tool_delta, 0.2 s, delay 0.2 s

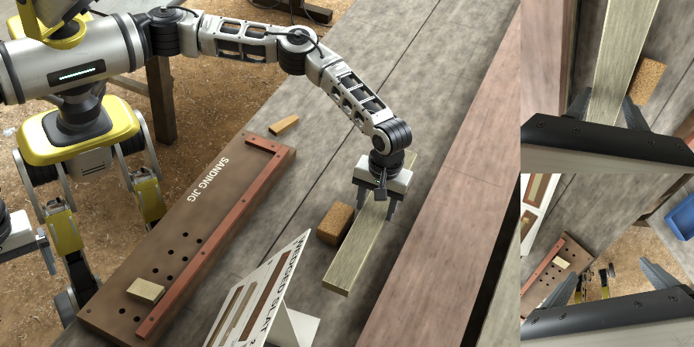R -377 791 545, 0 100 0, -87 0 -49, 110. L 263 967 862, 0 100 0, -89 0 46, 56. Base. Camera 1848, 1 71 71, 100 -1 0

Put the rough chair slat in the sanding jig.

R500500500 L498584479500501501490 B500500500
